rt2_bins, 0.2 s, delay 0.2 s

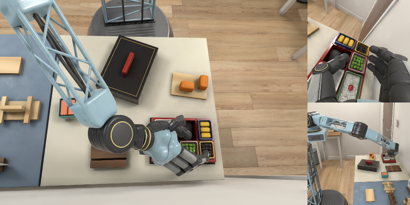R 886 88 62, 15 77 -62, 94 9 33, 56, tips 0 -41 176, 30 39 178, 0 39 178, -30 39 178. Camera 939 -83 703, -31 12 -94, 16 98 7

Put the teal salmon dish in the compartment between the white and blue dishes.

0 116 104 140 128 128 108 151 128 128 128 128 128 128 128 128 128 128 128 128
